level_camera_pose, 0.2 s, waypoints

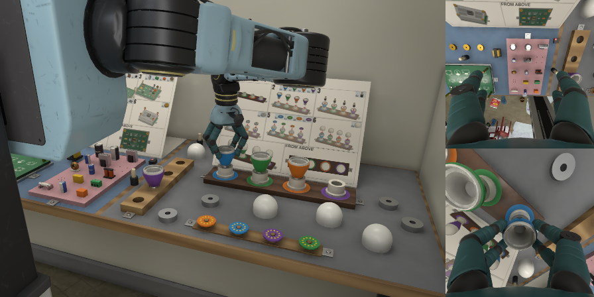R 12 379 921, 0 100 0, -92 0 -39, 37, tips 19 -26 130, 19 27 131, -19 26 131, -19 -27 131. L -373 221 1000, 0 100 0, 94 0 -33, 112, tips 19 66 131, 19 -66 131, -19 -66 131, -19 66 131. Base. Camera 469, 0 38 93, 100 -1 0
R503595480500600500408500461037t500500500i500500500m500500500r500500500 L407555500500600500594500467112t500500500i500500500m500500500r500500500 B500500500

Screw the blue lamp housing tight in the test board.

R503595480500600500402500518022t500511497i500480494m500481494r500519494
